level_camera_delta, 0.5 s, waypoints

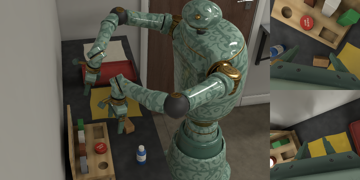R -234 1065 1335, -30 95 0, -3 -1 100, 50. L -86 1096 1134, -12 99 -6, -42 0 91, 104. Base. Camera 2047, 0 63 78, 100 0 0

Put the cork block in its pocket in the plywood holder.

R500500500 L548542577506491487500
